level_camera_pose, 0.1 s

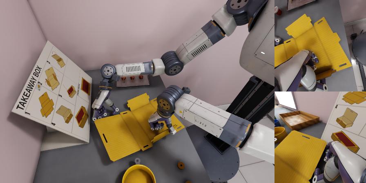R -125 575 372, 40 80 -45, -75 0 -66, 32, tips 16 14 108, 16 79 109, 6 43 74, -10 41 66, -21 39 59. L 133 577 316, 33 86 -39, 55 -51 -66, 32, tips 16 -14 108, 16 -78 109, 6 -44 74, -10 -40 66, -21 -39 59. Base. Camera 593, 1 72 69, 100 -1 0
R469644343540580455425500434032t500500500i500500500m500500500r500500500l500500500 L533644329533586461555449434032t500500500i500500500m500500500r500500500l500500500 B500500500

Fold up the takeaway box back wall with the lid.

R469645344543576452432493427033t505499500l499500499 L534648329536583458553445436044t499500500i498475500l500500499
